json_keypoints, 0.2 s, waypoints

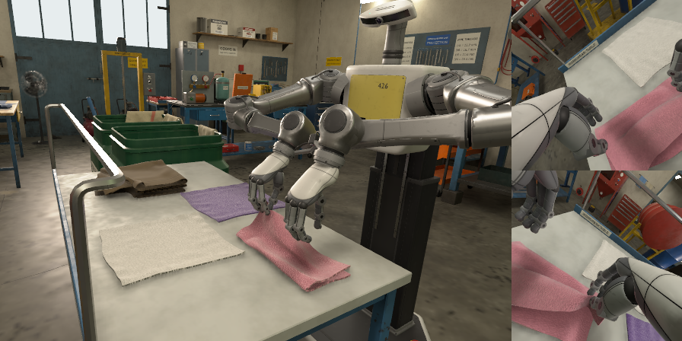R 568 51 898, -8 0 -100, 100 -3 -8, 0, tips 18 48 131, 29 62 135, 6 64 135, -11 58 131. L 595 243 923, -26 0 -96, -96 0 26, 33, tips 15 -26 134, 25 -75 135, 7 -76 135, -11 -76 131. Base. Camera 1075 747 1236, -53 -80 -26, -84 54 4
{"right": {"points": [577.2, 51.2, 1017.7, 557.9, 51.5, 898.8, 577.9, 50.9, 897.3], "thumb": [18.4, 48.0, 131.2], "index": [29.3, 62.0, 135.0], "middle": [5.9, 64.1, 135.4], "ring": [-11.1, 57.8, 131.5]}, "left": {"points": [626.3, 243.4, 1038.6, 569.0, 242.8, 929.8, 620.4, 242.8, 915.8], "thumb": [14.5, -26.1, 134.3], "index": [24.7, -75.4, 135.2], "middle": [6.7, -75.7, 135.4], "ring": [-11.4, -75.9, 131.1]}, "base": [0.0, 0.0, 0.000]}

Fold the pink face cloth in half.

{"right": {"points": [599.2, 49.6, 1021.6, 578.8, 50.9, 902.9, 598.7, 50.4, 901.2], "thumb": [21.4, 76.0, 117.2], "index": [22.1, 42.4, 126.3], "middle": [5.5, 52.9, 129.8], "ring": [-11.1, 58.6, 131.5]}, "left": {"points": [626.5, 243.4, 1038.6, 568.9, 242.8, 930.0, 620.3, 242.8, 915.8], "thumb": [14.7, -26.4, 134.4], "index": [24.6, -75.4, 135.1], "middle": [6.7, -75.8, 135.4], "ring": [-11.3, -75.8, 131.1]}}
